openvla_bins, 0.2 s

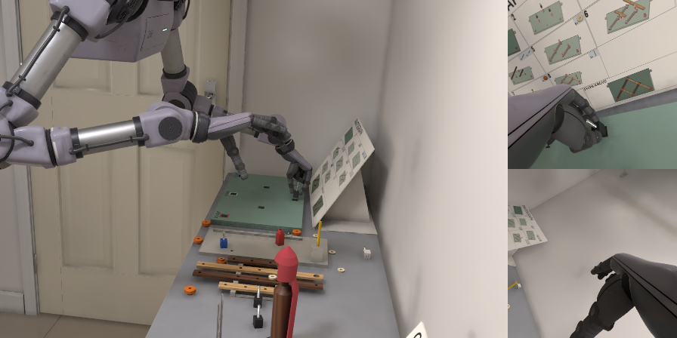R 18 -30 1198, 66 71 24, 68 -70 21, 96, tips 15 -12 123, 26 105 124, 5 106 125, -16 106 122, -40 102 103. L 140 69 1863, -16 97 20, -95 -10 -29, 4, tips 14 -34 124, 22 -60 125, 5 -45 63, -12 -43 56, -28 -40 50. Base. Camera 690, 6 -95 -31

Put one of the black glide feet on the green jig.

128 128 128 128 128 128 255 128 128 128 128 128 128 128 128 128 128 128 128 128 128 128 129 133 130 120 128 136 0 128 128 128 128 128 128 128 128 128 128 128 128 128 128 128 128 128 128
